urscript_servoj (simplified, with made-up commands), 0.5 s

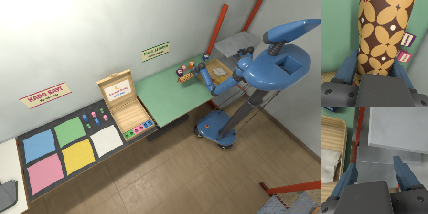R joints 24 4 141 6 -106 -40, 468 -367 1086, 62 -17 -77, 21 -91 37, 74. L joints 12 12 124 5 -112 81, 520 293 1023, 40 1 -92, 92 0 40, 62. Torso joints 710. Base. Camera -338 1358 2323, 43 -33 -84, -54 -84 5
right: servoj([0.4264, 0.0777, 2.4683, 0.1041, -1.8537, -0.7016])
right: rq_move(55)
left: servoj([0.2145, 0.2025, 2.1658, 0.0867, -1.9593, 1.4077])
left: rq_move(87)
set_torso([0.710])
set_base([0.000, 0.000, 0.0000])

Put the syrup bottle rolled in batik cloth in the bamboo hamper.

right: servoj([0.4289, 0.0762, 2.4697, 0.1065, -1.8533, -0.7025])
left: servoj([0.0378, 0.2066, 2.1786, 0.0131, -1.9641, 1.5418])
left: rq_move(102)
